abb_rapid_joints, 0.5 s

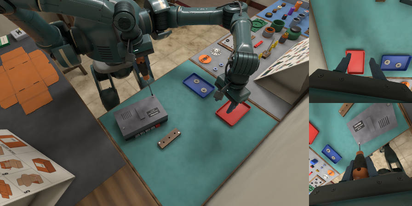R joints 153 9 -115 110 -29 60 84, 290 46 213, 2 15 -99, -19 -97 -15, 31. L joints 105 50 -98 88 -81 94 -48, 508 286 111, 0 0 -100, -100 -8 0, 55. Torso joints 265. Base. Camera 756 -77 676, -53 18 -83, 39 92 -5
T_ROB_R: MoveAbsJ [153.0,8.5,-114.7,109.8,-28.8,60.0,84.3], vmax, fine, tool0;
T_ROB_R: g_MoveTo 31.5;
T_ROB_L: MoveAbsJ [105.0,49.7,-97.6,87.6,-80.7,94.3,-47.6], vmax, fine, tool0;
T_ROB_L: g_MoveTo 55.5;
Set_torso [265.1];
Set_base [0.0,0.0,0.0];

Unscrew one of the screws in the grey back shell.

T_ROB_R: MoveAbsJ [154.5,6.6,-116.4,108.9,-25.9,59.0,91.8], vmax, fine, tool0;
T_ROB_R: g_MoveTo 0.4;
Set_base [-0.2,0.0,0.0];
